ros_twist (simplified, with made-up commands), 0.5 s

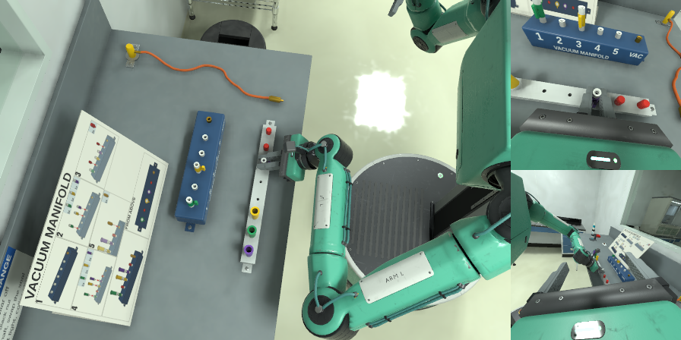R 370 -246 334, 28 96 -7, 91 -24 33, 110. L 562 73 33, 80 1 -60, 1 -100 0, 14. Base. Camera 505 548 1217, 6 -36 -93, -99 -16 0

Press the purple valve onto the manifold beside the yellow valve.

right_twist: {linear: {x: 0.000, y: 0.000, z: 0.000}, angular: {x: 0.00, y: 0.00, z: 0.00}}
right_gripper: {position: 0.110}
left_twist: {linear: {x: 0.100, y: 0.006, z: 0.115}, angular: {x: 0.00, y: 0.00, z: 0.00}}
left_gripper: {position: 0.000}
cmd_vel: {linear: {x: 0.000, y: 0.000}, angular: {z: 0.000}}
